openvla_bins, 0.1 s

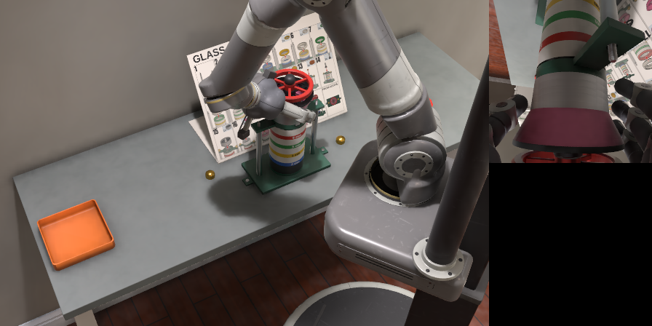R 104 -144 1516, 53 2 85, -74 -49 47, 108, tips 0 -67 176, 30 63 178, 0 64 178, -30 64 178. Base. Camera 1235, -2 -68 -73

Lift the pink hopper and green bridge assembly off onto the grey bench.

128 128 128 128 128 128 157 128 129 128 128 126 128 128 126 128 128 125 128 128 128 128
